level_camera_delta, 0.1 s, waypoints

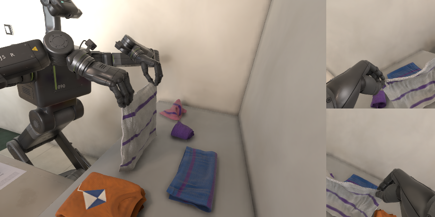R -94 202 513, 40 90 17, 90 -35 -28, 0, tips 14 38 126, 17 52 126, 4 50 126, -13 47 122, -28 49 110. L -23 209 747, 24 91 -34, -90 34 29, 0, tips 14 -46 122, 21 -58 126, 4 -51 124, -13 -51 122, -27 -52 109. Base. Camera 1304, 4 40 92, 100 -9 0

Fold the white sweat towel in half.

R500516500495502502500t504529488i503483493m501492496r500501500l500500500 L500519504503498499500t503485493i499513495m500501498r500499500 B500500500
